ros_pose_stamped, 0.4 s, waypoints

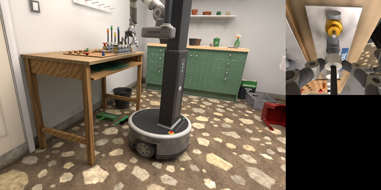R 529 -191 932, -13 48 -87, -98 -19 4, 31, tips 0 -29 175, 30 95 176, 0 26 177, -30 95 176. Base. Camera -606 1357 999, 48 -81 -32, -85 -52 5
pose: {position: {x: 0.5288, y: -0.1906, z: 0.9316}, orientation: {x: -0.743, y: 0.619, z: 0.207, w: 0.147}}
gripper: {position: 0.0312}
thumb: {thumb_x: 0.0000, thumb_y: -0.0288, thumb_z: 0.1753}
index: {index_x: 0.0303, index_y: 0.0946, index_z: 0.1760}
middle: {middle_x: 0.0000, middle_y: 0.0257, middle_z: 0.1769}
ring: {ring_x: -0.0303, ring_y: 0.0947, ring_z: 0.1765}
base: {forward: 0.0000, left: 0.0000, turn_left: 0.000}

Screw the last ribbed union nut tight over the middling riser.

pose: {position: {x: 0.5256, y: -0.1895, z: 0.9305}, orientation: {x: -0.472, y: 0.844, z: 0.144, w: 0.210}}
gripper: {position: 0.0165}
thumb: {thumb_x: 0.0000, thumb_y: -0.0102, thumb_z: 0.1694}
index: {index_x: 0.0303, index_y: 0.0938, index_z: 0.1766}
middle: {middle_x: 0.0000, middle_y: -0.0012, middle_z: 0.1670}
ring: {ring_x: -0.0303, ring_y: 0.0939, ring_z: 0.1765}
base: {forward: 0.0002, left: 0.0000, turn_left: 0.000}
